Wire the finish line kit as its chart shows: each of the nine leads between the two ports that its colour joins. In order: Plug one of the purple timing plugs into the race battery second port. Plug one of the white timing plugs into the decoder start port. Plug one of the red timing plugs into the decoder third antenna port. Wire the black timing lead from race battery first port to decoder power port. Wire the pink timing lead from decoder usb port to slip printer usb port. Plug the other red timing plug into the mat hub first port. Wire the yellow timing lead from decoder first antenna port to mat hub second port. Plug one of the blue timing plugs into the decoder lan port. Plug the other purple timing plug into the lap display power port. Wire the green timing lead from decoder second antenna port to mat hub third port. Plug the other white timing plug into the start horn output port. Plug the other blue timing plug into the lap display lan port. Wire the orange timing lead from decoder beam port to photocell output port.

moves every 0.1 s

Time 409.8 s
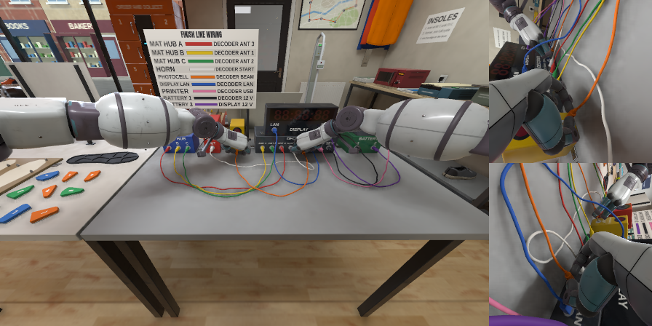C533 R568588417511573567401511503000t524546633i527573635m509554585e644530286 L491590417499575566400500498000t525456633i532429635m509446583e384522310 E500533

R500504503 L502501503m500500497
R500504505m500500496 L502502505
R500504506 L501502506500500500500t502483491m500499498
R500504507 L501502507
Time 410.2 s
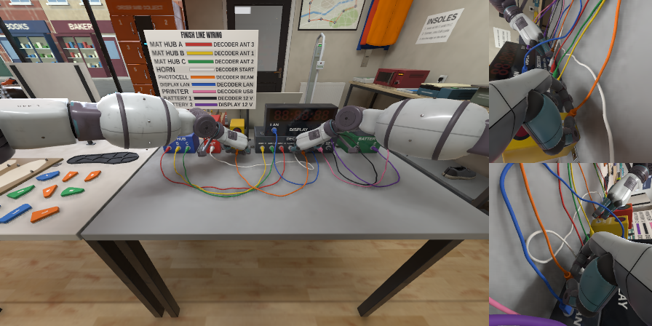C533 R567588417511574567401512503000t524546633i527573635m509554580e643530287 L491590418499575566400500498000t525456633i532429635m509445580e385523311 E500533

R500505508i503484492m500501498 L501502507
Lt502487494i498513493
R501505508t501512493i502489494m500501502 Lt500495498i499504498
Rt500502498i500498499m500499508 Lt500501500i501500500e502499501
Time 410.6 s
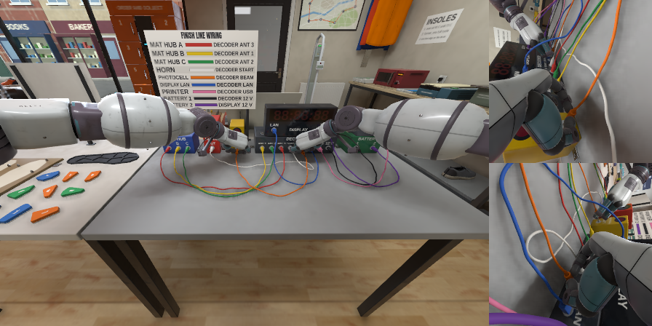C533 R567588418510573567401512503000t525546633i527573634m509555579e643531288 L491590419499575566400500498000t526457633i530429635m509445579e385523311 E500533

R501505507t499494500i499504501m500500510 Li501499500
Rt499493501i499505502 Lt500501500i501499500
Rt499492501i499506502m500500507 Lt500501500i500499500
Rt500497500i499506502m500500503 Lt500503500i500496500m500501502
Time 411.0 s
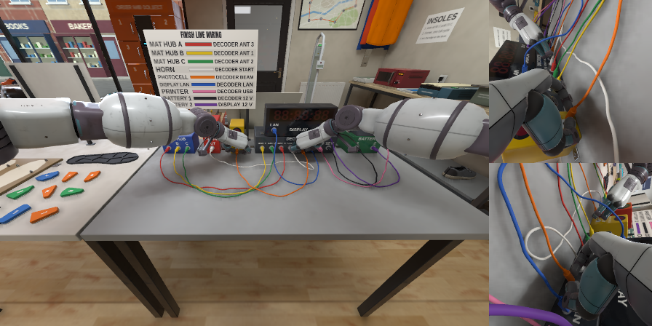C533 R568588418510574567401511502004t524540633i527574634m509555590e643531288 L491590419499575566400500498002t525458633i532427635m509445579e385523311 E500533

R499505503i499506502m500500502 Lt500504500i500495500
Rt500498501i499506502m500500501 Lt500504500m500500501
Ri499507502 Lt500501500i498498500m500500505
Lt499500500i497500500m500500508
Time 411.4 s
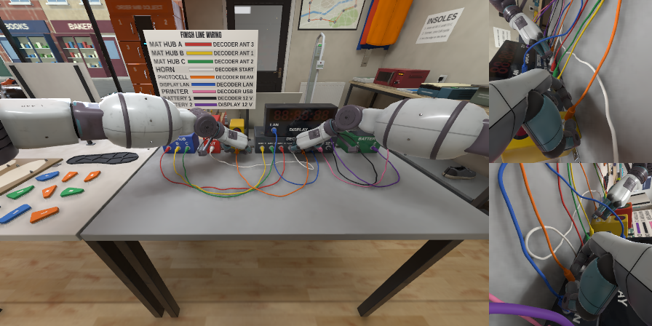C533 R568588418510573567401512503005t524539633i527575634m509554592e643531288 L491590419499575566400500498008t525462633i532422635m509446582e385523311 E500533

Rt501498501i499507502 Li496500500m500500508
R498505502i499508503 L500501500m500500506
Li498500500m500500504
R498505501498501499500 L500501500499500500500
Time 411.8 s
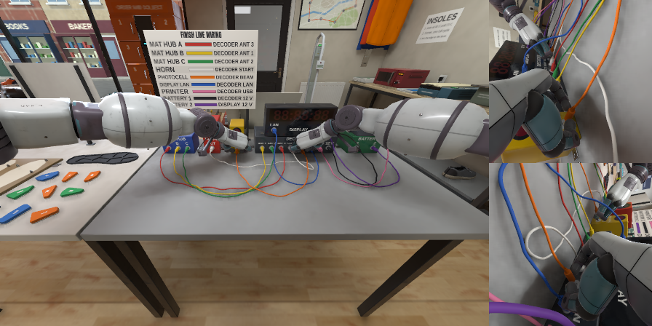C533 R568588418510573567401512503006t524539633i526576635m509554593e643531288 L491590419499575566400500498007t524462633i528422635m509446591e385523311 E500533

R497505497492503500500t500498502e493492507 L499501497492498499500i499500500
R496504493486506502500i499508503e490489510 L499501493485496497500
R496504491482507502500e489490510 L500500491482496497500m500500501
R496503490481507502500t500501499e488491511 L500501491481496497500
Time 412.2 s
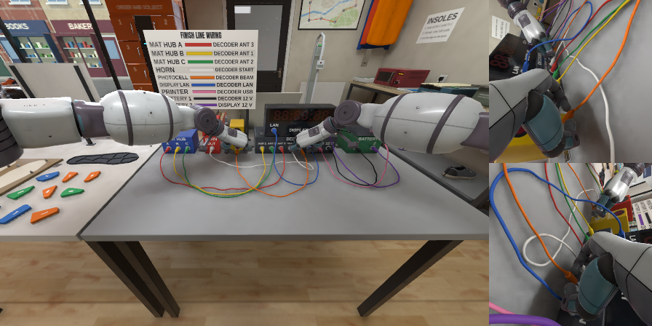C533 R568590415512584553401509508009t524537634i526579636m509554593e640528290 L491591416498585552400502493007t524462633i527422635m509446592e386524312 E500533

R497503494481507502500 L500501495481495497500
R497501499482507502500i499504501 L500500499482495497500
R497501500489505501500i500503500 L500499501489497498500
Ri500502500
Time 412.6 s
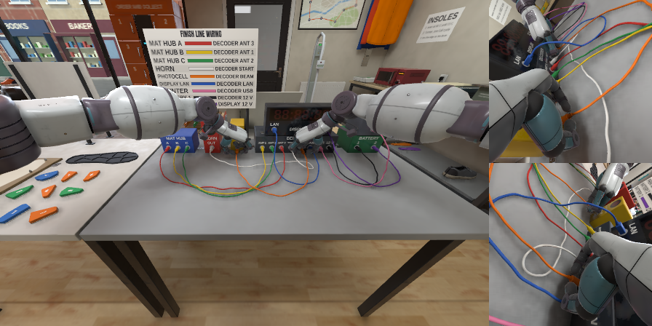C533 R568590412512594532401508514008t524538633i526580636m509554593e635526295 L491591413500595531401504487007t524462633i527422635m509446593e390526314 E500533

R498501500499500499500
hold
Ri500502500
Ri500501500
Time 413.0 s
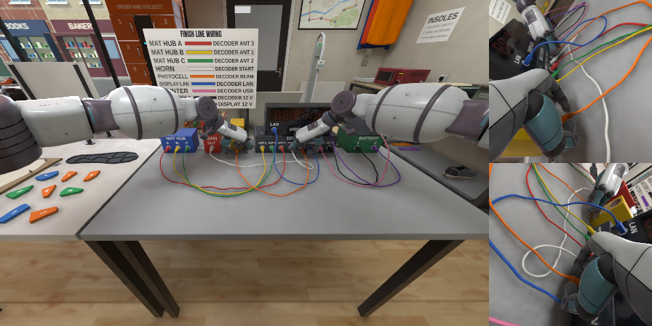C533 R568590412512594531401508514008t524538633i526579635m509554593e635526295 L491591413499595531401504487007t524462633i527422635m509446593e390526314 E500533

hold
R497503500t500499500i500501500 L501501500t500499500i500501500
R496505500499500499500t500502499i500497499m500500499 L501504500499500500500t500497499i500503499m500500498e503497501
R496506500t501507497i501493497m500500496 L501504500t500497500i500503500m499500500e503497501
Rt501513494i502489495 L501502501t500496500i500504500e502499501
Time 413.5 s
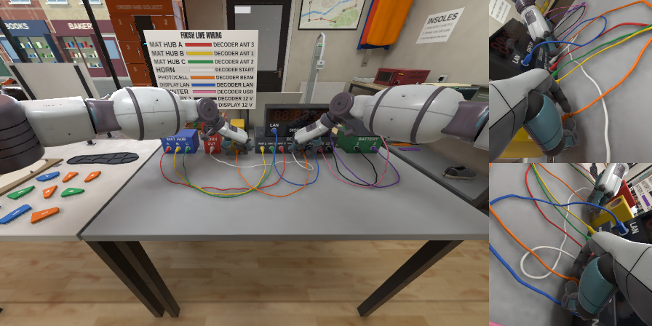C533 R567591413512595530401508515001t525542631i527573633m509554590e634526296 L492592413499595530401504487003t524459633i527425635m508446592e391526315 E500533

R499505500t502516493i503487494m500500496 Li501504501m500500501e501501501
R500503500500500499500t501514494i502488495m500500496 Lt500501500i501504500
Rt501515494m500500496 L500500500t500502500i501505500
Rt501516493i502486494m500500496 Lt500498499i500503499m500500499
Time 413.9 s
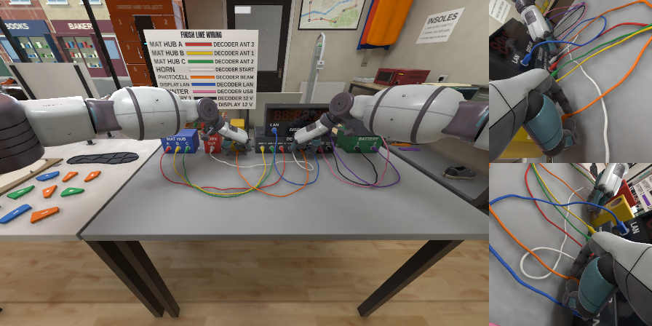C533 R567591413513594530401508515000t525544632i527573634m509555585e634526296 L492592413499595530401504487001t524459633i528430635m509446593e391526315 E500533

Rt502516492i503485493m500500496 Lt501492497i501505497m500500496
Rt502517492m500500496 Lt501491497
Lt501492497i501505497m500500496
Ri503484492m500501497 Lt500494498i500506498m500500496
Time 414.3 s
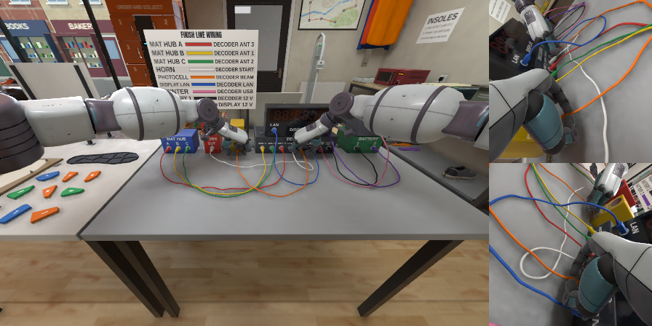C533 R567591413513594530402508515000t525544633i528573635m509555581e634526296 L492592413499595530401504487000t525455632i528431634m509446588e391526315 E500533

L500500502m500500496
R499504501 L499499502t500493497i501507497m500500496
R499502501t502517491i499485491 L499498503t501490496i502509496m500500496
R498499503 L498498504t501489495i502510494m500500496
